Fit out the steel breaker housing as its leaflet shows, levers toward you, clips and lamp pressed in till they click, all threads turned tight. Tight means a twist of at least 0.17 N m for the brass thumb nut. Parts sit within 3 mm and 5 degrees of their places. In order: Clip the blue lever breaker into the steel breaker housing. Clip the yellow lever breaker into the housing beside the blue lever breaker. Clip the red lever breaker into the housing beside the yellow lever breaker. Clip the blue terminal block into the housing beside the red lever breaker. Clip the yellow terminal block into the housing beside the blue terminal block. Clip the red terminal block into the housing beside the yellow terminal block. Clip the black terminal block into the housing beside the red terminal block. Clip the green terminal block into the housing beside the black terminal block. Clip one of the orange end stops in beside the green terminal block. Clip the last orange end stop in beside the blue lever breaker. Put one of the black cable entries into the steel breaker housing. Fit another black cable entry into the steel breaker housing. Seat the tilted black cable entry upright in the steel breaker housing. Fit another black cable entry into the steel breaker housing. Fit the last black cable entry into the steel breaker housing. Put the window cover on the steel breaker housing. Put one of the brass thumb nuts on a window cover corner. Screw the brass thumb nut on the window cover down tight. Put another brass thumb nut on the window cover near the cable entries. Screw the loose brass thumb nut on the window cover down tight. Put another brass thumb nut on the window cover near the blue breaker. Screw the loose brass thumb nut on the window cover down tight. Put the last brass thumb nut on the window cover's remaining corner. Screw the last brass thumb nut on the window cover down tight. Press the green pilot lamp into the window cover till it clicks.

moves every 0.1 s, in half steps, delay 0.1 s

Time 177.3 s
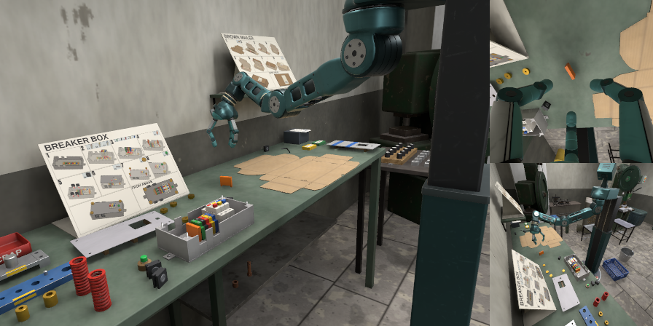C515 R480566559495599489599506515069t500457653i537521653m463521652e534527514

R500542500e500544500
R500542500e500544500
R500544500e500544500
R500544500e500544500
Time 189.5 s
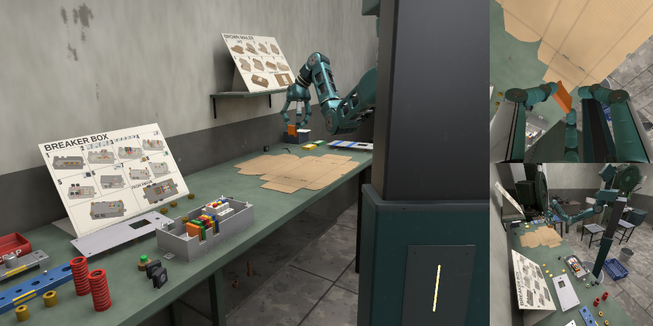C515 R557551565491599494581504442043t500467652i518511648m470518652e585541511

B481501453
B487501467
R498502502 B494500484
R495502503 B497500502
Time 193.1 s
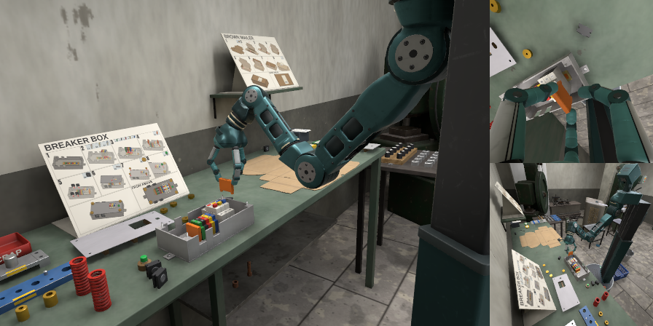C515 R488573478492599490599506485043t500467652i518511648m470518652e545559445

hold
hold
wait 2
R502514501496500505500
R502530504491500508500
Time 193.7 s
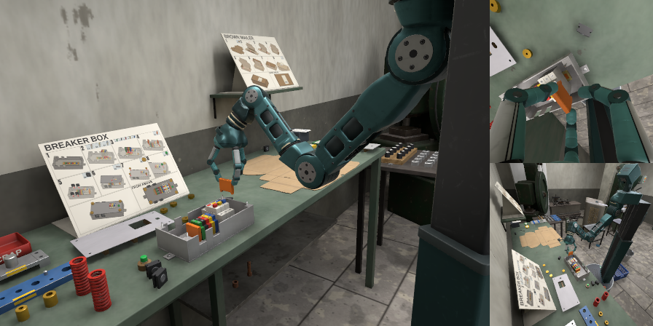C515 R487574478491599489599507485043t500467652i518511648m470518652e546560445

R506544505487500513500
R506550505487502513500
R506552505491502508500
R503548503
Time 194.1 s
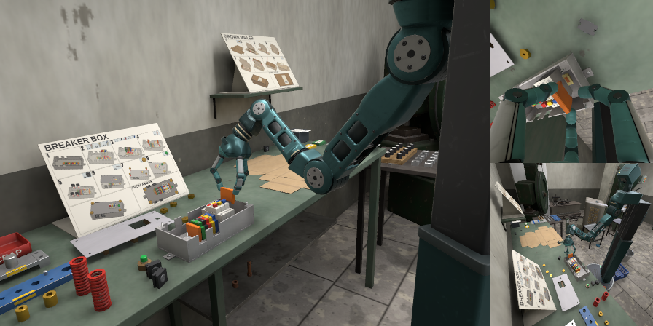C515 R488584479484597481598513483043t500467652i518511648m470518652e552564443

R500538500
R498530499
R495522496
R494518492
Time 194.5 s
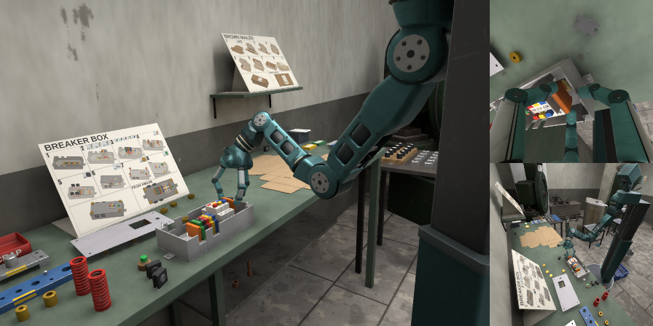C515 R488591479484597481598513483043t500467652i518511648m470518652e553565442

R490514487
R489512485
R489512485
R489512485i495497498m513494496
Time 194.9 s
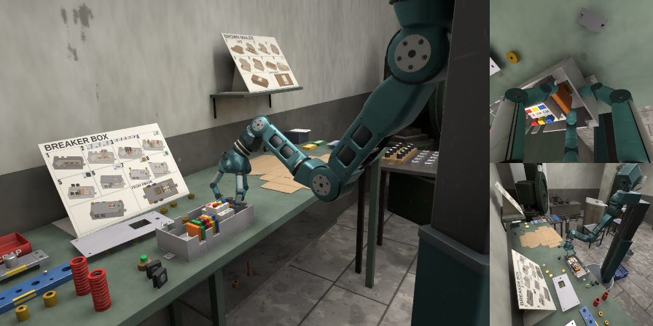C515 R487594477484597482598513483046t500467652i523513649m470518652e553566440

R489508485t500510498i493496498m513494497
Ri494496499m513495497
Rm513495496
Rt500509497i492496498m514495496
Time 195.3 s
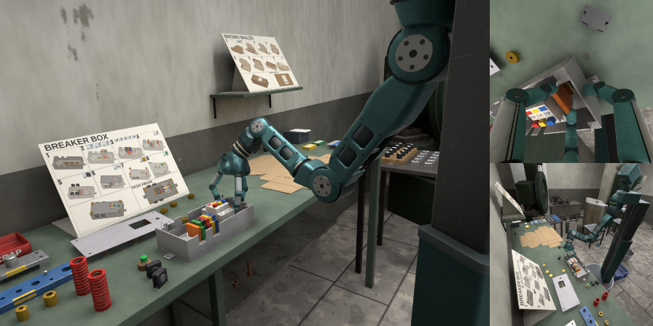C515 R486594477484597482598513483049t500467653i525515650m469518652e553567439

Rm514496496
Rm514496496
R495506491m514497496
R495508491m515497496
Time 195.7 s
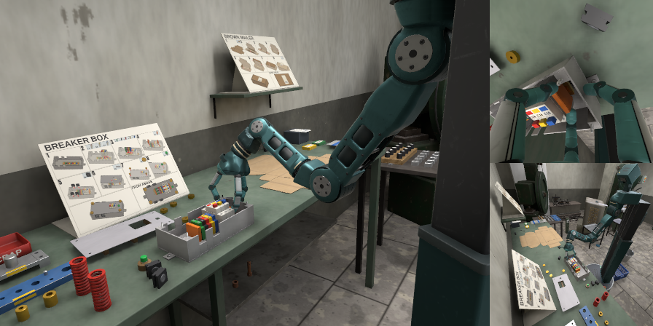C515 R486594477484597482598513483049t500467653i526515650m469518652e553567439

R495512491i491495498m515498496
R496514492m515498496
R498514493m515499496
R498514493t500508498m515499497
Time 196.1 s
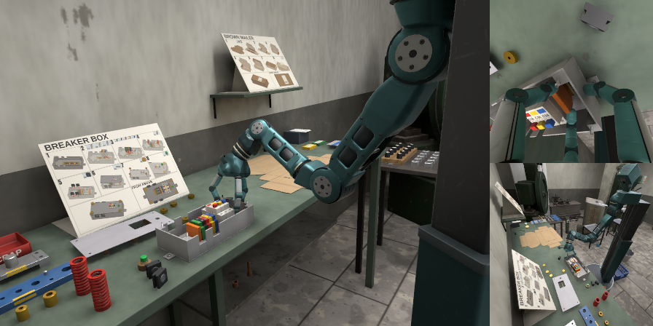C515 R486596477484597482598513483048t500467653i525515650m469518652e554567439

R496512492i490495497m515499496
R496512492i491495497m515499496
Rm515499497
Rm514499497
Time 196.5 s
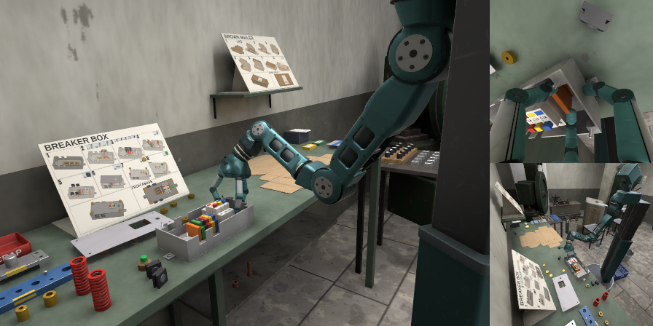C515 R486596477483597482598514483048t500467653i524514649m470518652e554567439

Rt501508498m514499497
Rt501508498m514499497
Rt501508498m514499497
R497502500500500500500t501508498i491496498m514499497
Rt501508498m514499497
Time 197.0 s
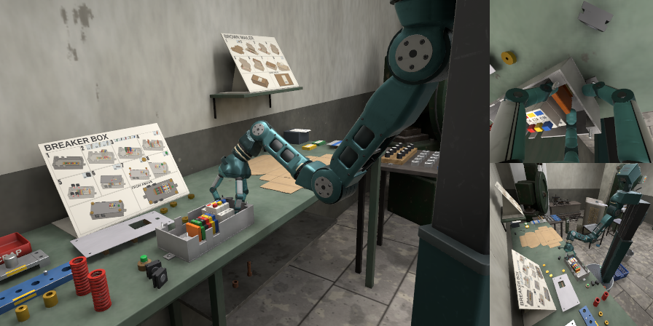C515 R487596477483597482598514483047t500467653i523514649m469518652e554567439

Rt501508498i488494496m514499497
R495502496t501508498i489495496m514499497
R498500499i490495497m514499497
Ri491496497m514498497
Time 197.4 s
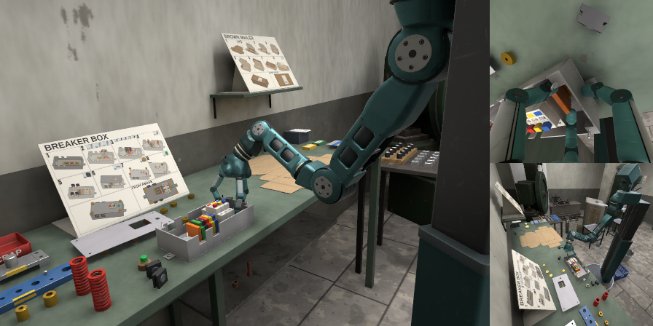C515 R487596477483597482598513483046t500467653i522513649m469518652e554567439

Ri490495496m514498497
R497500497i490495496m514498497
Ri491496496m512497497
Rt500504499i496498498m506499499
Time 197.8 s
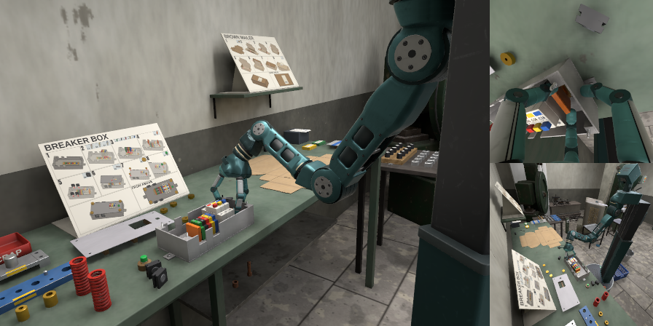C515 R487596478483597482598513483045t500467653i521512649m469518652e554567439

Rt500499500i501500500m500500501
Ri501501500m499500500
Rt500498500i501501500m499501500
Rt500498500i501501500m499501499
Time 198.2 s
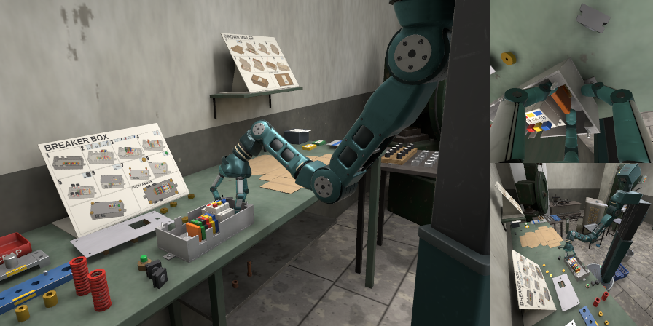C515 R487596477483597482598514483050t500465653i524514650m467519653e554567439

Rt500497500i502501500m498501500
Rt500497500i503502500m497502500
Rm498501500
Ri503502501m501500500
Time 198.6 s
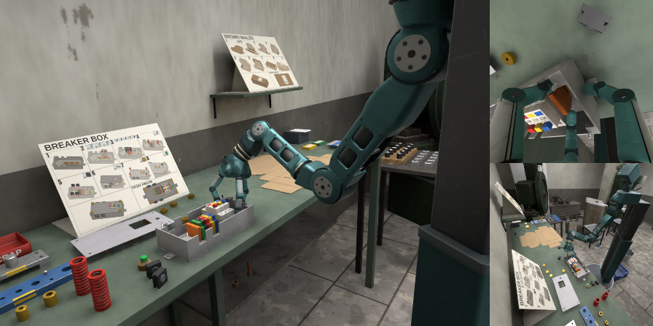C515 R487596477483597482598514483057t500461653i527515650m465520652e554567439

R500500500i505503502
R498500499i505503502
R498502496498500499500i505503501
R498498496i503502501
R502490501
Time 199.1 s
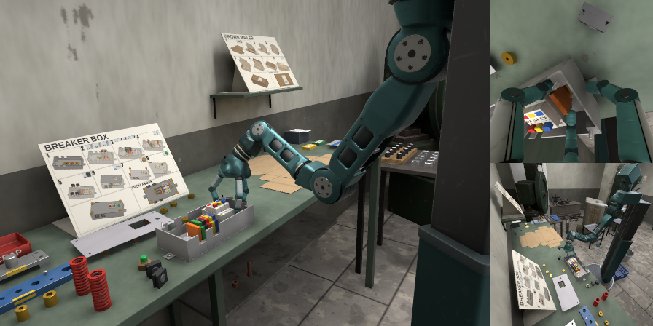C515 R486596477484597481598513483059t500461653i532518652m467519652e554567439

R502482504
R503480505
R505478504
R505474504
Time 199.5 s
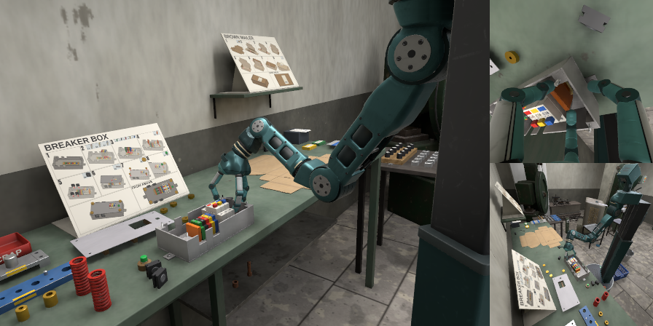C515 R487593477484597481598513483060t500461653i533519652m467519652e553566440

R503470503
R502470501
R500466500499494502500
R499464502496486502500
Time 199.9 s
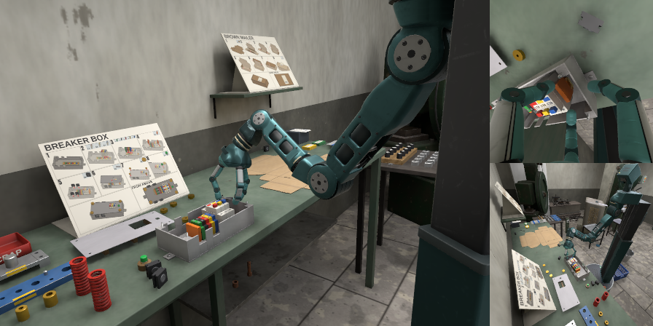C515 R487587478484597481598513483060t500461653i533519652m467519652e552564442

R495466493493480502500t500495499i505503500m495503500
R489472478492476504500t500489499i510506500m490506500
R484480463491474505500t500484500i514508500m486508500
R479490454491472505500t500483500i516509500m484509500
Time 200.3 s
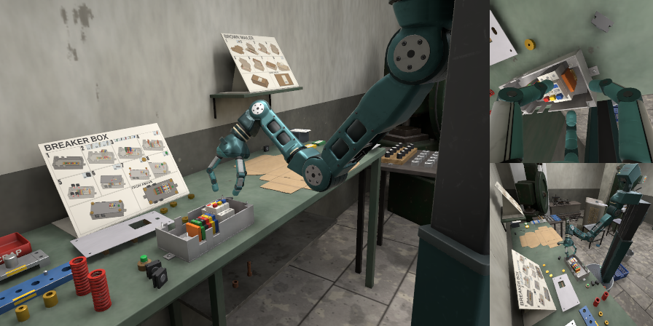C515 R486580475485595474599515498074t500454652i539523653m461523652e549561446

R480498452489474504500t500484500i514508500m486508500
R480502458492476504500t500490500
R484500463495482503500m495503500
R486500467
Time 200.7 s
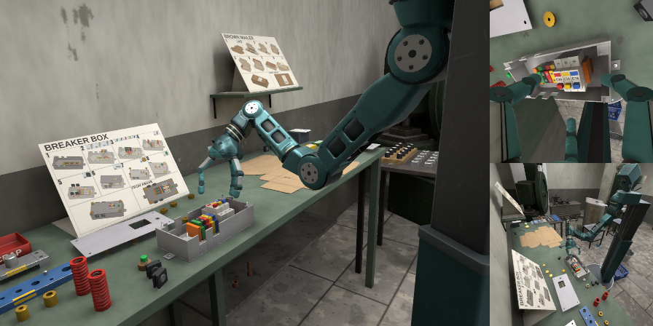C515 R482580465488593466597518515109t500436653i554531653m446531653e546560445

R489502473
R491504482
R493502489
R498502496
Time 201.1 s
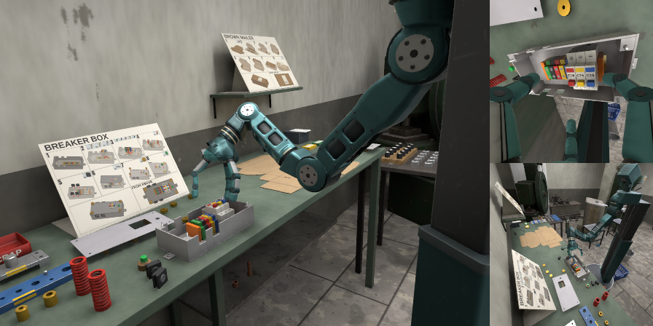C515 R479580460488593465597519517111t500436653i555532653m445532653e545561443

hold
hold
hold
hold
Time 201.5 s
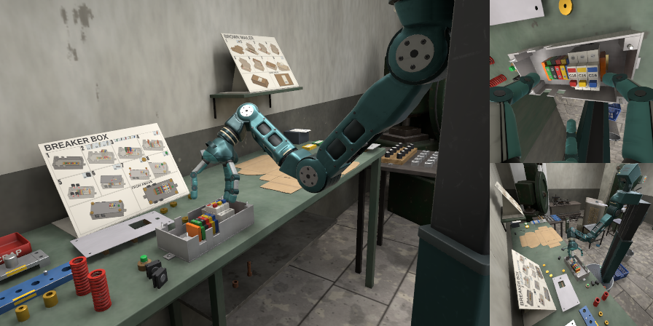C515 R479580460488593465597519516111t500436653i555532653m445532653e545561442

hold
R498506499
R497514497
R498518496
R500516497
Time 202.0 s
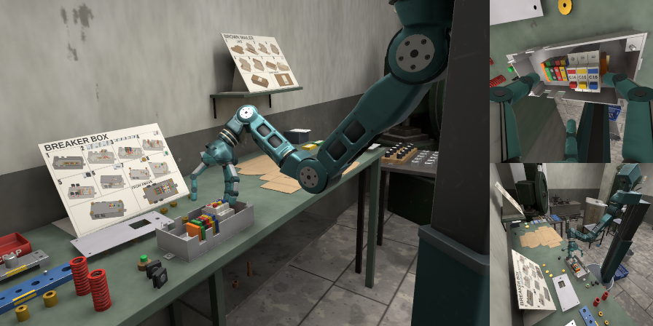C515 R479582459488593465597519516111t500436653i555532653m445532653e546561442

R498514499
R498514499
R498512499
R498510499
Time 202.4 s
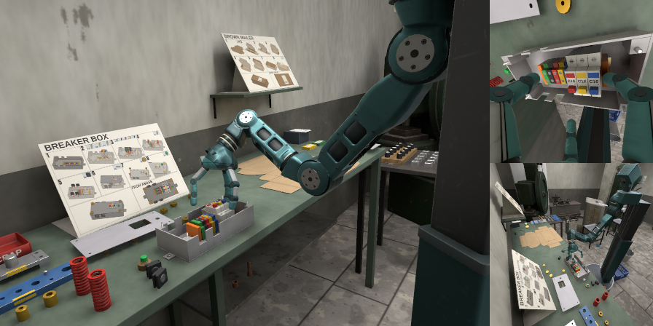C515 R479585459488593465597519516111t500436653i555532653m445532653e546562441

R500508500
R501512498i501501500
R501514498i502501500
R501516498
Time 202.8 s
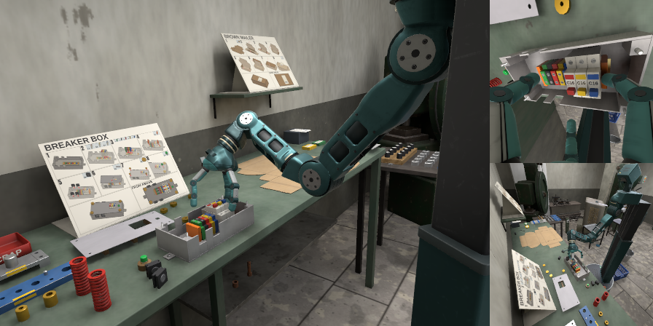C515 R479586459487593466597519516110t500436653i553531652m445532653e547563440

R498514499i504502500
hold
Ri505503501
hold
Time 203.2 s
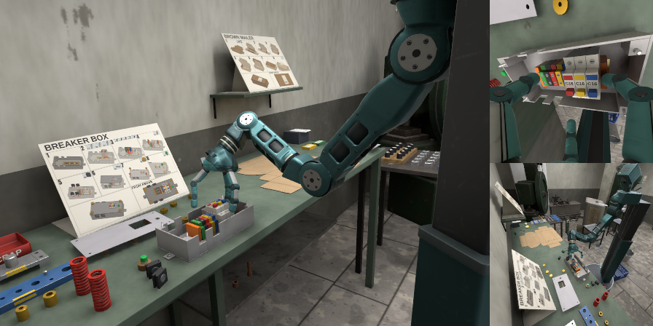C515 R479586459488594467597518516110t500436653i553531652m445532653e547563440

Ri506503501
Ri506504501
hold
R498506499i507504500
R500498500i508504500
R500494500
R502488501
